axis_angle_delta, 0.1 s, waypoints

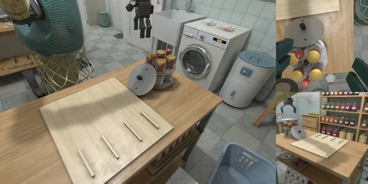R 748 37 294, 0 0 -100, -76 65 0, 112. Base. Camera 1171 -624 565, -41 64 -65, 82 57 3

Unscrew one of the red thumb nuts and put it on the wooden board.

position: 2.0 2.1 -0.8; rotation: 0.00 0.01 -1.00 8.1; gripper: 7.2
base: 0.0 0.0 0.0
